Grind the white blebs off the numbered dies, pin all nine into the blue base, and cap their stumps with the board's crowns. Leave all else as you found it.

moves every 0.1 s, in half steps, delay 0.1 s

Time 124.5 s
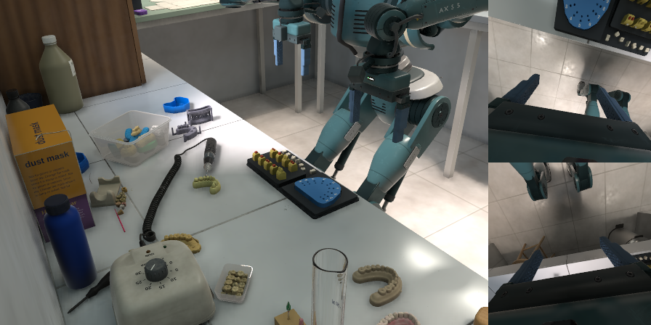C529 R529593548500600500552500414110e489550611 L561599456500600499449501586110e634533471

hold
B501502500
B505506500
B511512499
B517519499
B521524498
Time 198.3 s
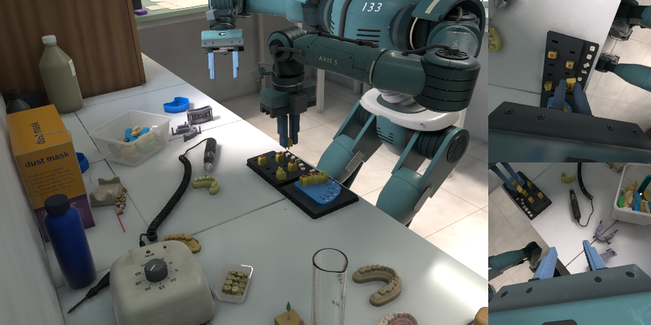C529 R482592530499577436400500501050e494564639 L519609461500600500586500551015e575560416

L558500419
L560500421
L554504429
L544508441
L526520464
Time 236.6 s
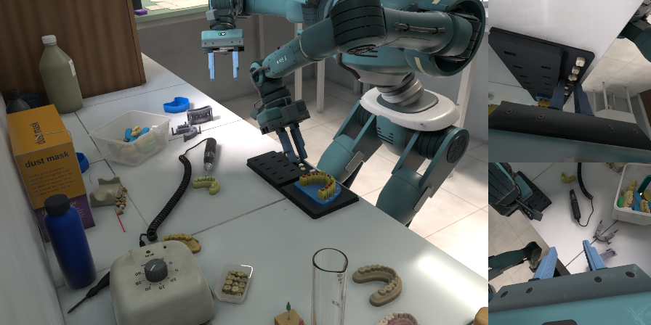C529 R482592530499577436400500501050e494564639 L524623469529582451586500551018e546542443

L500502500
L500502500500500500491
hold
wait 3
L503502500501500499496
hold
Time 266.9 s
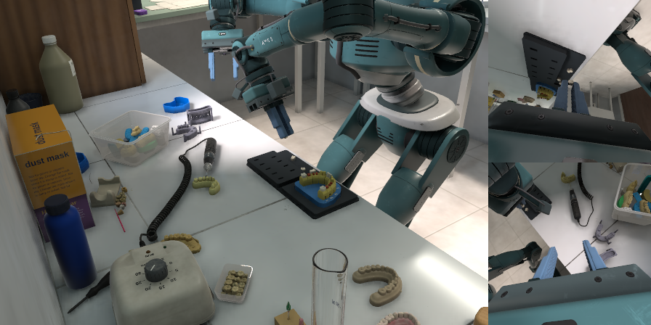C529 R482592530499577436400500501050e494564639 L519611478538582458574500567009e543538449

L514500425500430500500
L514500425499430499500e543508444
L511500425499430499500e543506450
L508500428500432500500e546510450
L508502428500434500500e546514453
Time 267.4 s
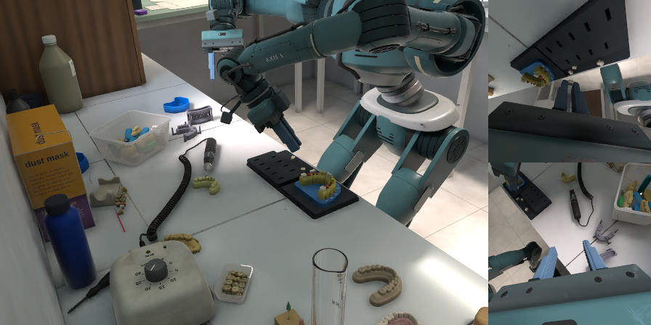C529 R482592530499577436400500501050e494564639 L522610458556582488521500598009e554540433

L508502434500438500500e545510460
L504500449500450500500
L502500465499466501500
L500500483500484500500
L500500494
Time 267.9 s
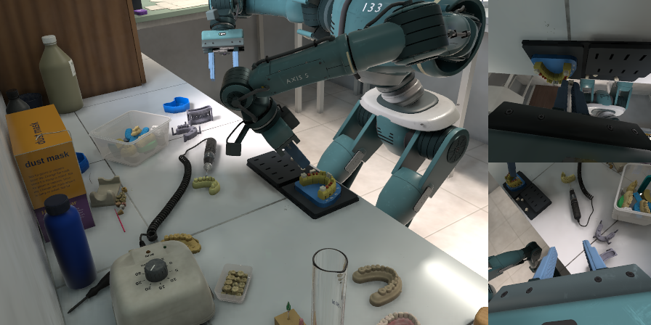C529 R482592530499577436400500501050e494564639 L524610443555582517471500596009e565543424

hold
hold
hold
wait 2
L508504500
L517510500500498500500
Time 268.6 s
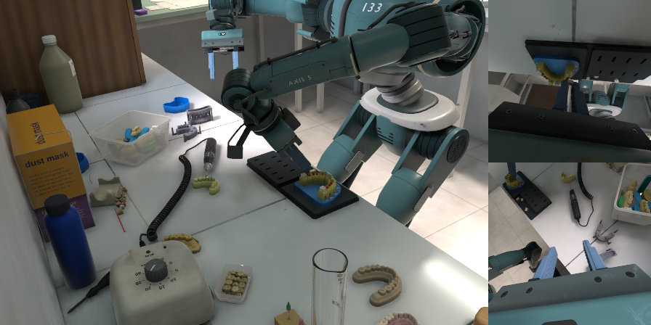C529 R482592530499577436400500501050e494564639 L524610442554582518469500595009e565543424

L520512500
L514512500
L508512500
L504510499
L503508500
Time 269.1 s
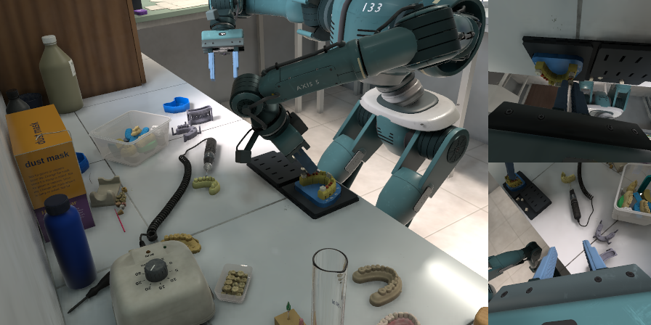C529 R482592530499577436400500501050e494564639 L528613443554582518468500595009e568544422

L501508501
L500506500
L500506500
L500506500
L500506500
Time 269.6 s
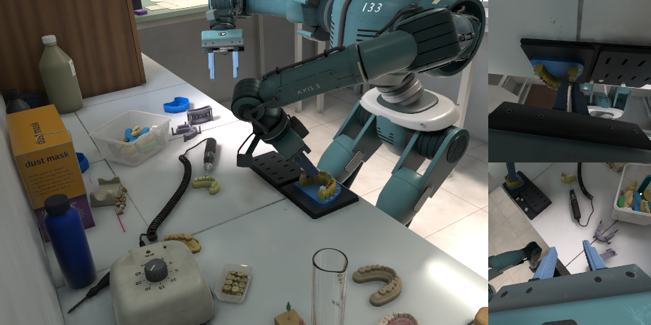C529 R482592530499577436400500501050e494564639 L528615443554582519468500595009e568545422

hold
hold
L500504500500500500506
L500498500499500501505
L500484503499498504500
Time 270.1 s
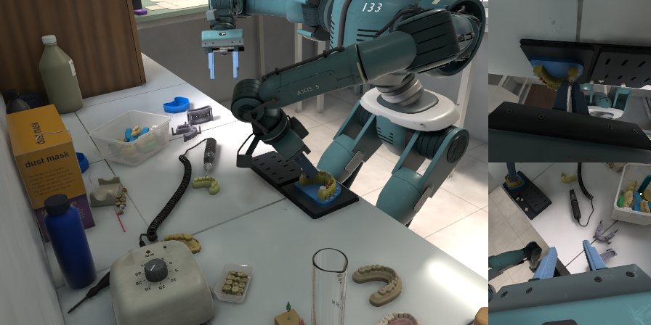C529 R482592530499577436400500501050e494564639 L528615443554582518468500595013e567545422

L501470507496496510496
L502476523488490525500e541462488
L504492538481486541500e557458484
L505502545478482549500e565464481
L503504547479482551491e561470486
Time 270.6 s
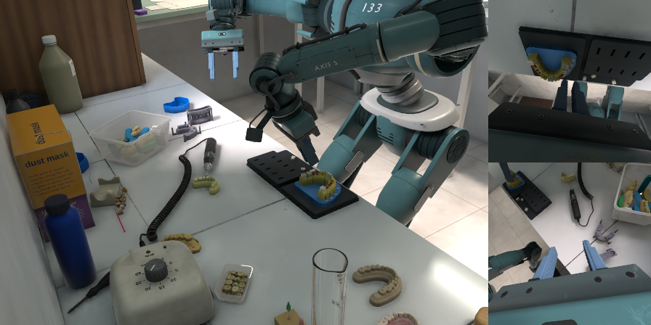C529 R482592530499577436400500501050e494564639 L528611449534593512461502592009e576538419

L502510542482484548500
L501516535484486541500
L501524521490492524500
L501528510497496508500
L501522501
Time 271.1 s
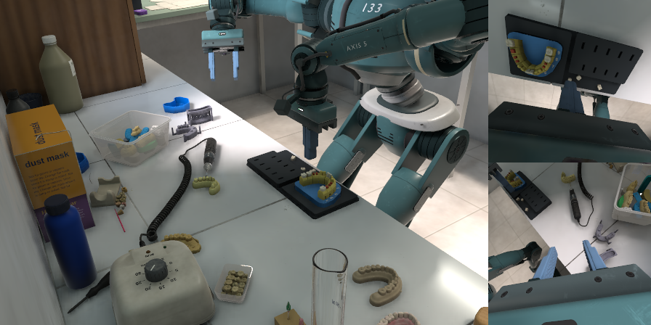C529 R482592531499577436400500501050e494564639 L529615457500600500450500587000e586534417

hold
hold
hold
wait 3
L503512503504500499500
L507522504511500497500
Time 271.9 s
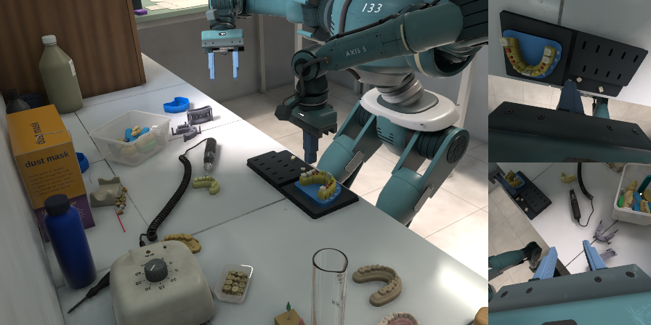C529 R482592530499577436400500501050e494564639 L529617457500600500449500586000e585535417

L510524504511500497500
L507522504510500499500
L503518503
L500512500
L500506500
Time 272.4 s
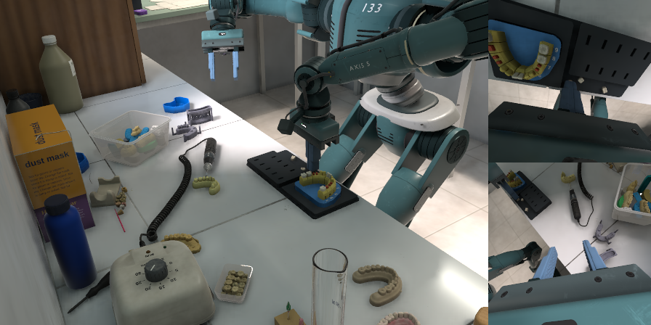C529 R482592530499577436400500501050e494564639 L530622458502600508450494586000e587539415

hold
L501504507501500499500
L503504511
L504504516
L505504514
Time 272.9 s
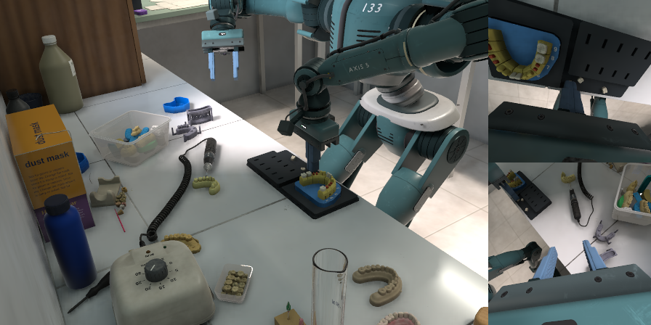C529 R482592530499577436400500501050e494564639 L530623459502600508449494586000e586540415

L504504510
hold
hold
L501488501501500496500e496490504
L500476500506500489510e494486506
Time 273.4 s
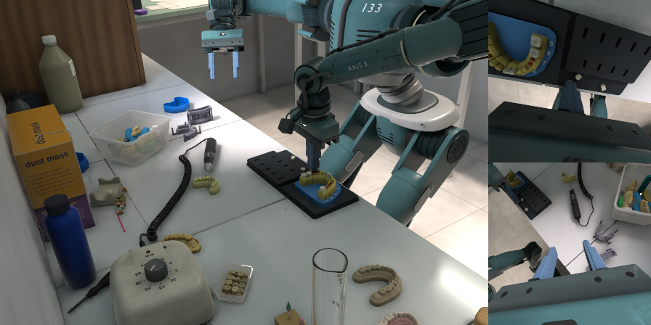C529 R482592530499577436400500501050e494564639 L531623461502600508449494586000e585539415

L496476499512500475508
L494486497519502459509
L492492497522502451500
L492494497524502450504
L492494497522502451500
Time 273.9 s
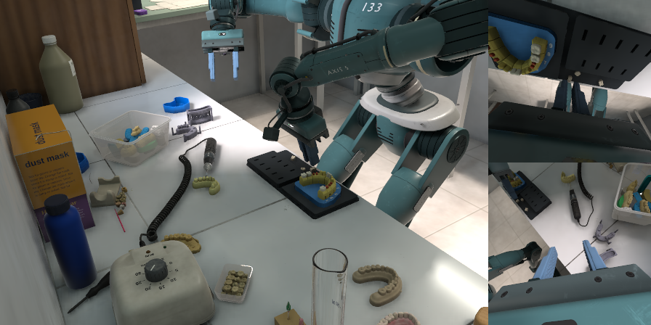C529 R482592530499577436400500501050e494564639 L530618460528594521449497586010e577541418

L493496496521502455500
L494502497515502469500
L497506497509500480500e471516516
hold
L500502500500500497500
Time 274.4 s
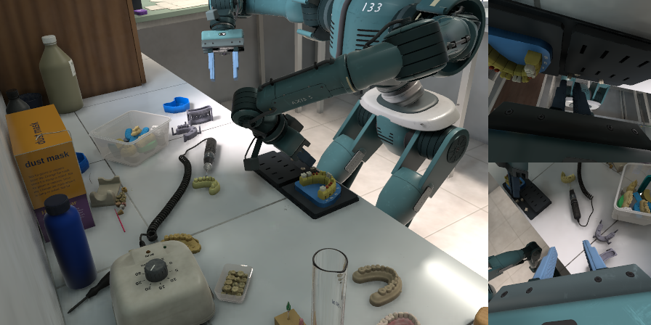C529 R482592530499577436400500501050e494564639 L528618459558574534449499586013e564549423

hold
hold
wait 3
L508508503
L515514507500502500500
L518518507
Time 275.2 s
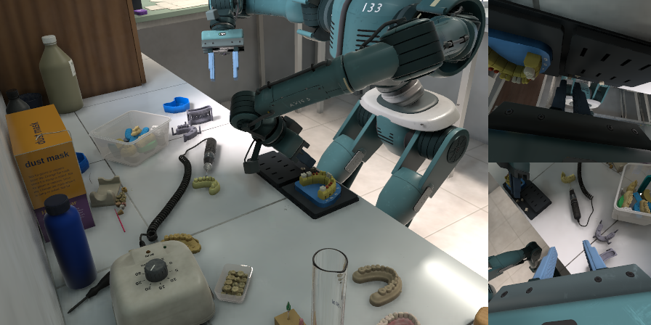C529 R482592530499577436400500501050e494564639 L529619460559573534449500586013e563549424

L514518506
L511516506
L507514504
hold
hold
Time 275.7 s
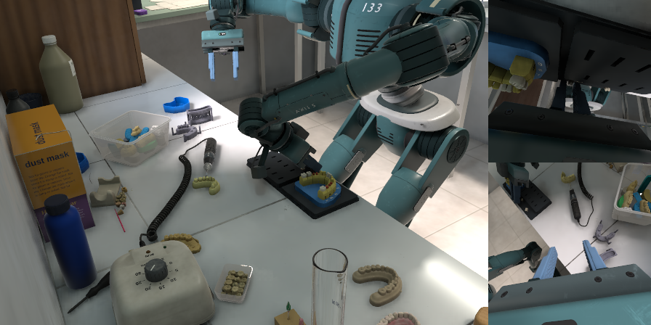C529 R482592530499577436400500501050e494564639 L532623461559573534450500587013e564551423

L500502500500500500493
hold
hold
hold
hold
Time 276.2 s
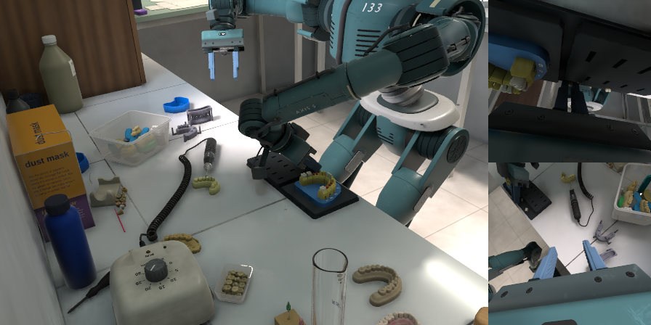C529 R482592530499577436400500501050e494564639 L532623461559573534450500587008e564551422

L500502503500500500497
L500502503500500500504
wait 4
L500490500
L500474500
L500456500
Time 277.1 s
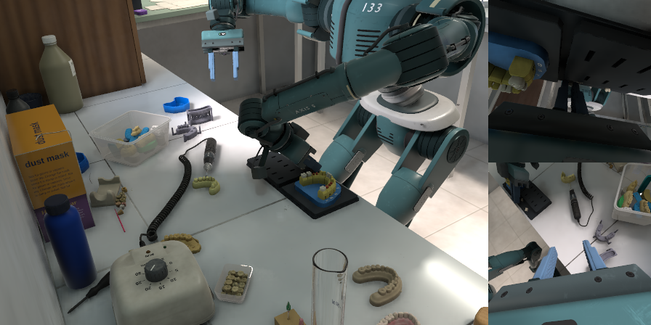C529 R482592530499577436400500501050e494564639 L532622461559573534450500587008e564551423

L500448497500502500500
L493448481500512500500
L488458462500524500500e490476513
L480476439500540500500
L475492425500550500500
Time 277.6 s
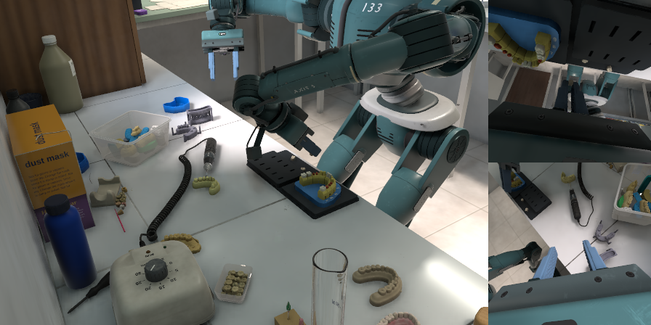C529 R482592530499577436400500501050e494564639 L531610457562573529458500591008e565545423

L477502433500544497500
L484506454499530499500
L492506477500516500500
hold
hold
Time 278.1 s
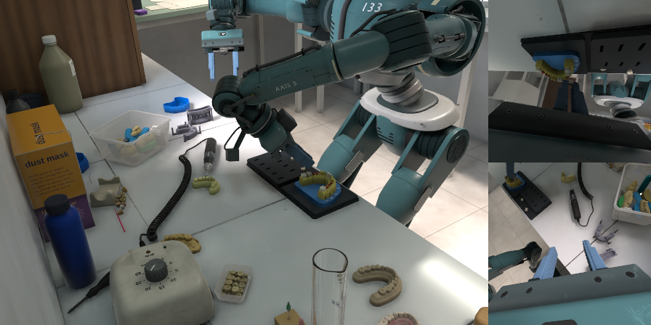C529 R482592530499577436400500501050e494564639 L527610443568573508488500599008e559546427

hold
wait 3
L510504499
L517508497
L520510498
L517510497
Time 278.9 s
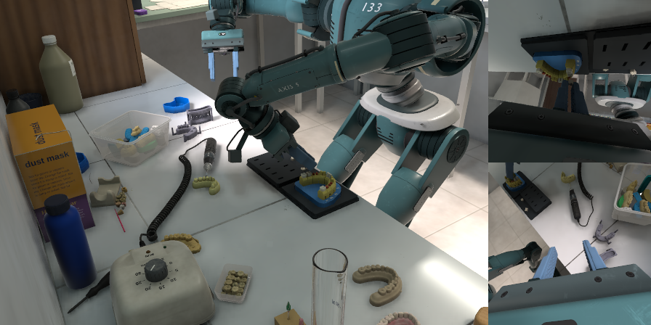C529 R482592530499577436400500501050e494564639 L529611443568573508488500599008e561546426

L511510497
L504510499
L500508500
L500508500
L500506500
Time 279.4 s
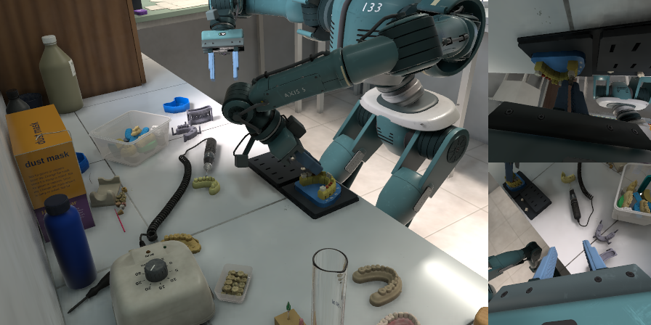C529 R482592530499577436400500501050e494564639 L531613443568573508488500599008e562547425

L500506500
L500506500
L500506500
hold
hold
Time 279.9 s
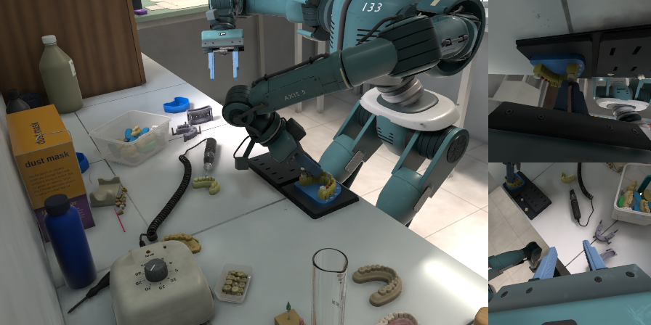C529 R482592531499577436400500501050e494564639 L531615443568573508488500599008e562548425

L500504500499500501510
L500498500499500501506
L498482507500496503500e504482501
L493466521499486504500
L481472552497466511503
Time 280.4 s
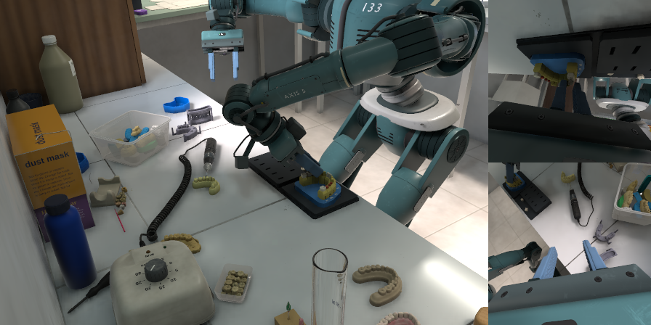C529 R482592530499577436400500501050e494564639 L531613443567574509487500599014e562547425

L470492576495450515504
L472512574495450515500
L478528558496460513500e503500497
L488538531498478507500
L494538511500492503500
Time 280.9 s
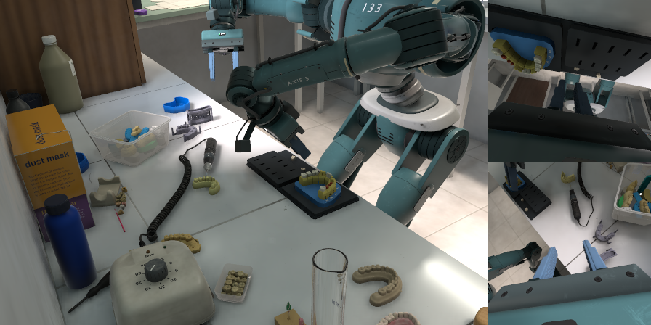C529 R482592530499577436400500501050e494564639 L525613459552581527453501588018e564544424

L499526501
hold
hold
hold
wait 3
L507508502
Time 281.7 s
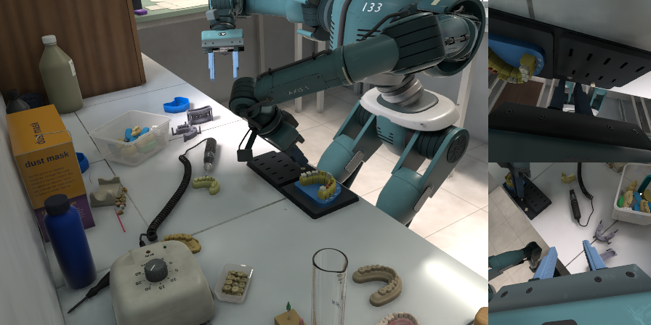C529 R482592530499577436400500501050e494564639 L524618460550582529450500586018e563547424

L513518504500502500497
L514522506
L513520504
L508516503
L506514503
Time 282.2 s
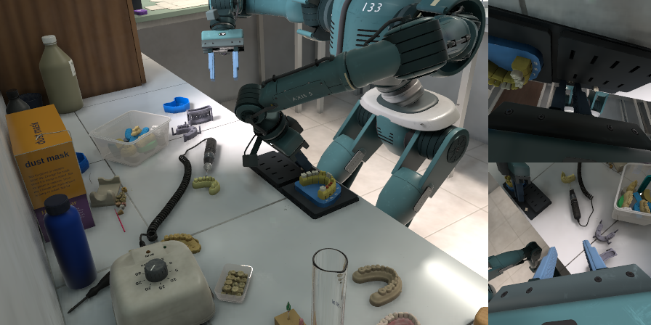C529 R482592530499577436400500501050e494564639 L527622462550582528450500587015e564548423

hold
hold
L500502500500500500494
hold
hold
L501502501500500500497
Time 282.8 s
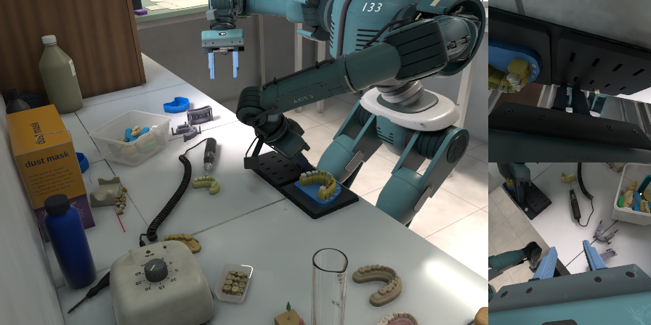C529 R482592530499577436400500501050e494564639 L527623462550582528450500587011e564549423

hold
L501502501501500501497
L501502501500500500497
L500502500500500500497
L500502500500500500497
L500500500500500500497
L500490500500500500497
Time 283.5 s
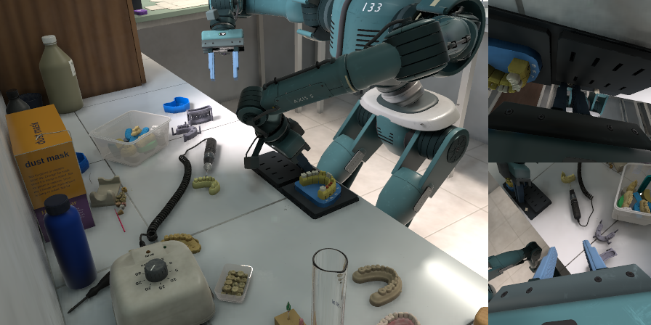C529 R482592530499577436400500501050e494564639 L527623462550582528450500587011e564549423

L499480499500500500497
L486474488500500500497
L471476475500500500497e490490510
L460486467500500500497e483498514
L460498467500500500497e477504517
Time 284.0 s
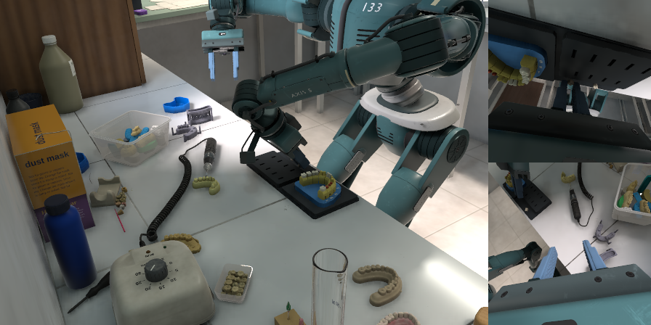C529 R482592530499577436400500501050e494564639 L524619459550582528450500587011e564547424

L474508475500500500497e479510512
L488514487500500500497
L496514496500500500497
L497510500500502500497
L500504500500500500504
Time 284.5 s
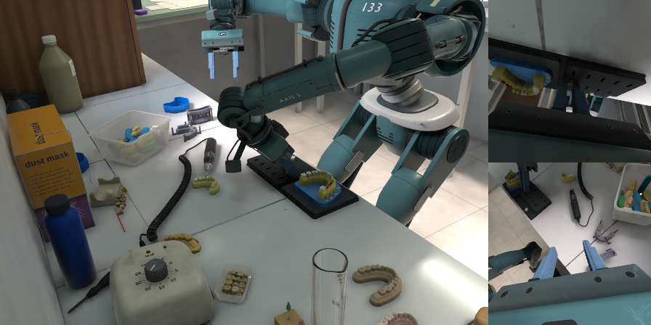C529 R482592530499577436400500501050e494564639 L518620454550582529450500587011e560549426

L500502500
hold
hold
L500502500500500500510
L500502500500500500506
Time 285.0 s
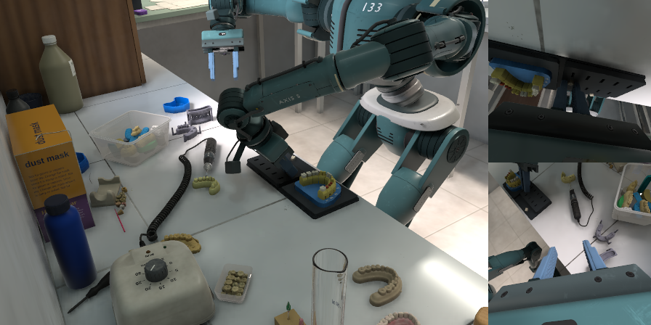C529 R482592530499577436400500501050e494564639 L518621454550582529450500587011e560550426

hold
hold
L500492500
L497474500
L490466496
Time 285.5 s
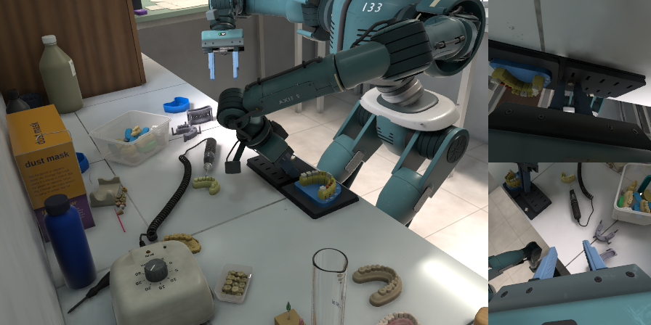C529 R482592530499577436400500501050e494564639 L518620454550582529450500587017e560549426

L480476491
L479490493
hold
hold
hold
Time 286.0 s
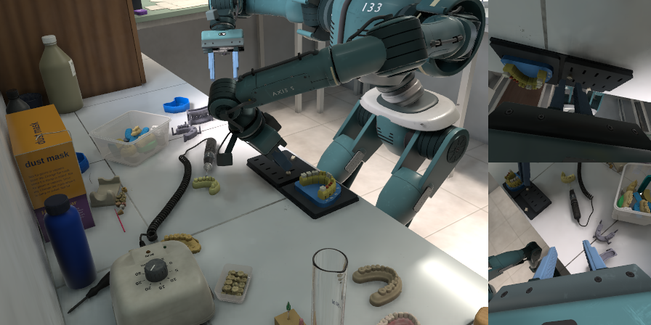C529 R482592530499577436400500501050e494564639 L515615452550582529450500587017e558548428

hold
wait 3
L500500500500514500500
L501502501500528500500
L501502504500544500500
L503500503500554500500e477490525
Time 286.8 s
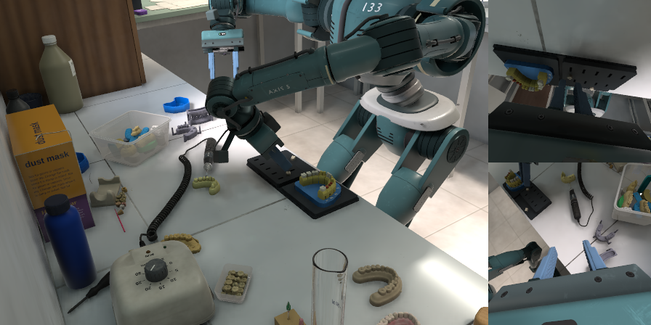C529 R482592530499577436400500501050e494564639 L515615452553582522462500593017e557548429

L500500503500556500500
L499500501500554500500
L499500501500542500500
L500498503500528500500
L500498500500514500500
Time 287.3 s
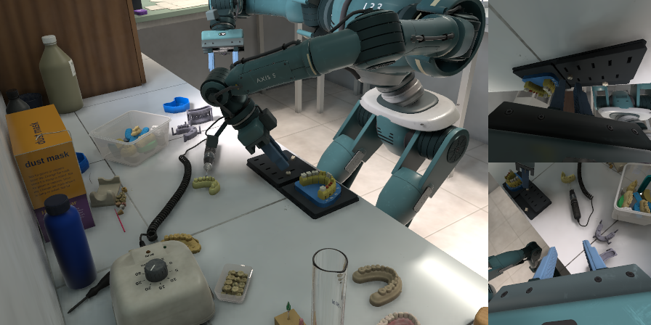C529 R482592530499577436400500501050e494564639 L515615453557582496507500600017e551547434

L500500500
hold
L500500500500500500500
L500500500
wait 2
L507510499
L514518497500500500497
L516522496e507500493
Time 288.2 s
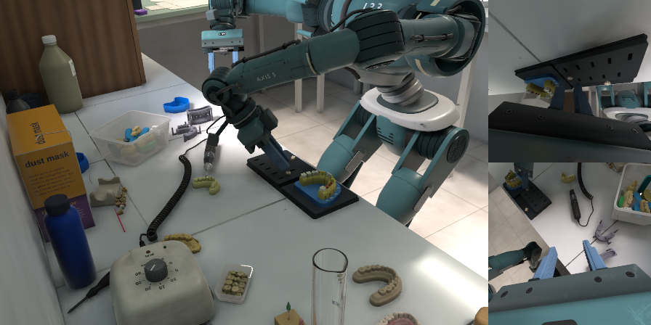C529 R482592530499577436400500501050e494564639 L516616453557582494511500599017e551547435

L513518496
L509514497
L504514499
L503510500
hold
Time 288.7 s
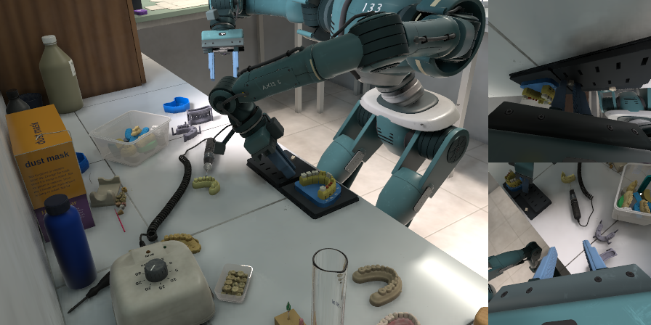C529 R482592530499577436400500501050e494564639 L518621452557582494511500599014e552548433

hold
L500502500500500500493
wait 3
L501502501500500500497
hold
hold
L501488501
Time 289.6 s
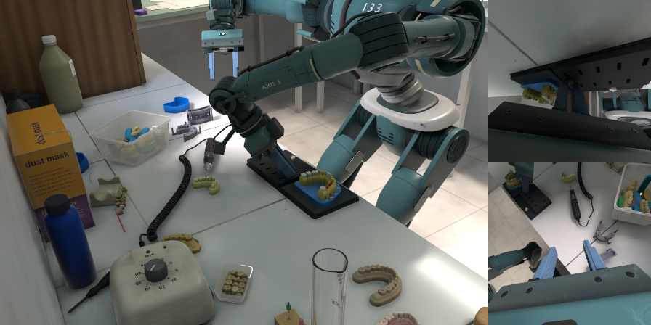C529 R482592530499577436400500501050e494564639 L518621452557582493511501599009e552548433

L501472501
L501454499500498500500
L504446493500492500500
L515460472500470500500
L529480450500448500500e553490457
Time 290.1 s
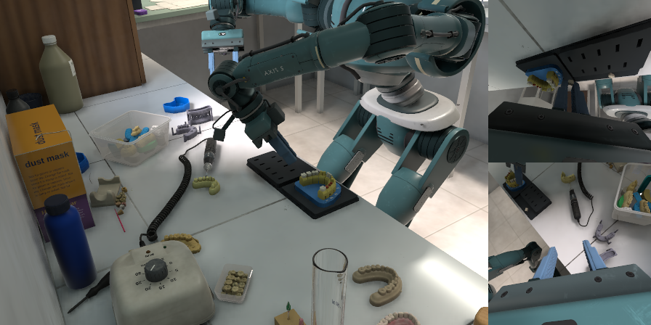C529 R482592531499577436400500501050e494564639 L519611451557582496506500600009e555544432

L537494437500434500500e565498449
L535498436500432500500e570506449
L535500436500434500500e572508453
L531502440500438500500e569506462
L524500452500452500500e553502474
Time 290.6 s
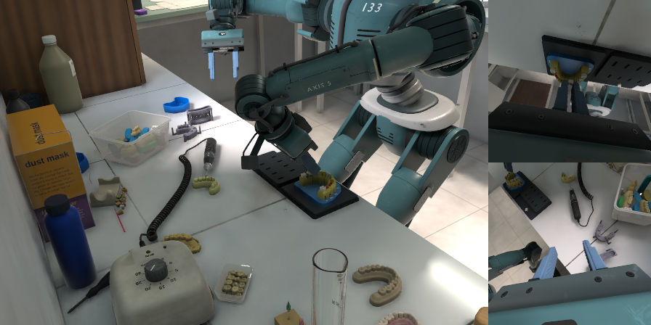C529 R482592530499577436400500501050e494564639 L529610435549582529449500586009e571544420

L516500468500468500500
L507500485500484500500
hold
hold
hold
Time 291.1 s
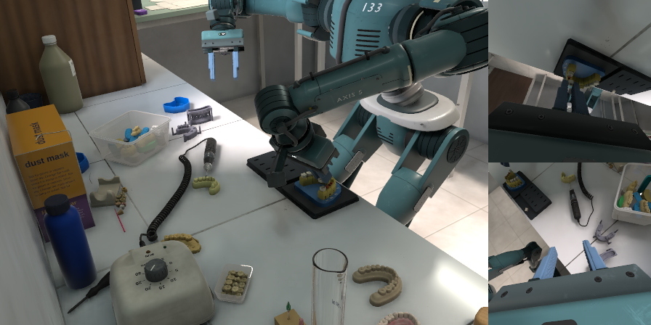C529 R482592530499577436400500501050e494564639 L532610429542582539432500574009e580544416

hold
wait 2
L507506504
L514512509
L515514507
L513512507
